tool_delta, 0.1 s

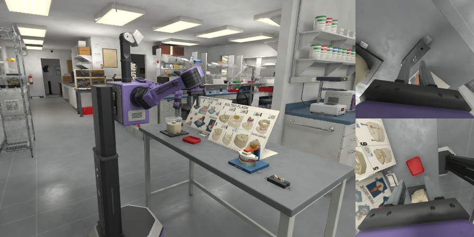R 113 209 1358, 0 100 0, -84 0 -55, 50. L 2 376 1825, 0 100 0, 44 0 90, 26. Base. Camera 471, 0 22 98, 100 -1 0

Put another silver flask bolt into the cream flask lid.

R500500500 L500500525
